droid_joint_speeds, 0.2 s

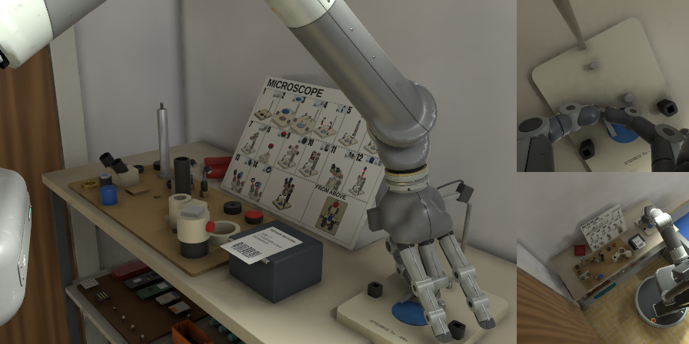R joints -21 51 -23 92 14 36 77, 706 22 32, 18 -8 -98, -15 -99 6, 4, tips 0 -16 158, 30 126 156, 0 12 160, -30 122 160. Torso joints 730. Base. Camera 225 -547 473, 33 88 -34, 94 -35 1

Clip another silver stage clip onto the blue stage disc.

[0.04, -0.02, 0.04, 0.03, 0.04, -0.04, -0.03, 1.00, 0.000, 0.000, 0.000, 0.000, 0.000, 0.000, 0.000, 0.000, 0.000, 0.000, 0.000, 0.000, 0.000, 0.000, 0.000, 0.00]
